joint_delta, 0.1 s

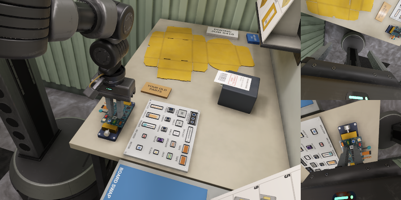R joints 94 35 -112 117 -71 -7 86, 447 -239 48, 1 0 -100, -100 8 -1, 17. L joints 127 23 -93 133 -74 33 -156, 362 136 309, 0 0 -100, 0 -100 0, 110. Torso joints 717. Base. Camera 637 -710 530, -14 75 -65, 98 21 4

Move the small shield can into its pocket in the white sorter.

R498502499504499499502500 L500500500500500500501500 B500500500
